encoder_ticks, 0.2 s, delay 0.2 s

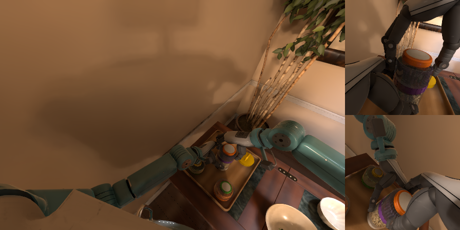R joints 50 39 -64 102 67 -58 -14, 436 -99 114, -1 -1 -100, 41 91 -1, 60, tips 16 9 124, 21 85 126, 4 84 125. L joints 13 4 -40 87 22 -33 51, 435 -94 50, 0 -79 -62, -100 1 0, 61, tips 15 -9 124, 21 -85 125, 4 -85 125. Torso joints 474. Base. Camera 101 25 622, 65 22 -72, 31 -95 0
2617,2495,1322,3210,2813,1391,1893,60,16,9,124,21,85,126,4,84,125,2199,2094,1593,3033,2298,1675,2633,61,15,-9,124,21,-85,125,4,-85,125,474,0,0,2048

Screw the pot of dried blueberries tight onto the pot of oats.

2444,2378,1435,3352,2252,1110,2581,45,17,36,120,20,69,124,5,73,124,2198,2093,1594,3033,2295,1675,2634,46,17,-37,120,21,-66,123,4,-74,123,474,0,0,2048
